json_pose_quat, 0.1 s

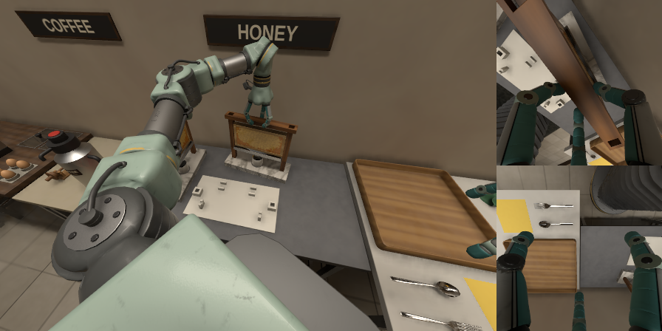R 451 -205 398, 0 0 -100, 0 100 0, 142, tips 0 -82 147, 71 41 147, -71 41 147. L 573 421 294, 1 1 -100, 94 33 1, 47, tips 0 32 147, 26 -17 147, -27 -17 147. Base. Head 41 47. Camera 87 54 676, 51 45 -73, 66 -75 0
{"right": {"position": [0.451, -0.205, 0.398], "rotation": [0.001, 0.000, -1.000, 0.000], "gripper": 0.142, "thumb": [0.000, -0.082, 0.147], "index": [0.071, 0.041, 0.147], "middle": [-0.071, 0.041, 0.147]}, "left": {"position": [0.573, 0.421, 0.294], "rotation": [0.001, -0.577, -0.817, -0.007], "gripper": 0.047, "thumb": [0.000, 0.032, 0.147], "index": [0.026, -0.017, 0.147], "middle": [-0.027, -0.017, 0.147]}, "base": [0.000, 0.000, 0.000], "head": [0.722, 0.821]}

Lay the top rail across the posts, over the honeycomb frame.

{"right": {"position": [0.450, -0.205, 0.398], "rotation": [0.001, 0.000, -1.000, -0.001]}, "left": {"position": [0.573, 0.421, 0.288], "rotation": [0.000, -0.577, -0.817, -0.008], "gripper": 0.032, "thumb": [0.000, 0.017, 0.143], "index": [0.022, -0.007, 0.144], "middle": [-0.023, -0.008, 0.144]}}
